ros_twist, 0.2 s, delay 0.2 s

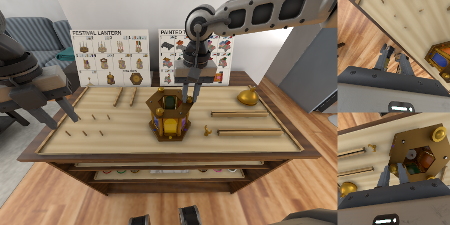R 430 -134 162, 0 0 -100, 12 99 0, 23. L 358 216 195, 0 0 -100, 37 -93 0, 36. Base. Head -9 46. Camera 120 -13 427, 69 -11 -72, -16 -99 0

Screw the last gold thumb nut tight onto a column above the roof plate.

right_twist: {linear: {x: -0.001, y: 0.002, z: -0.001}, angular: {x: -0.02, y: 0.02, z: -2.21}}
right_gripper: {position: 0.018}
left_twist: {linear: {x: 0.000, y: 0.000, z: 0.000}, angular: {x: 0.00, y: 0.00, z: 0.00}}
left_gripper: {position: 0.036}
cmd_vel: {linear: {x: 0.000, y: 0.000}, angular: {z: 0.00}}
head: {pan: 0.00, tilt: 0.00}
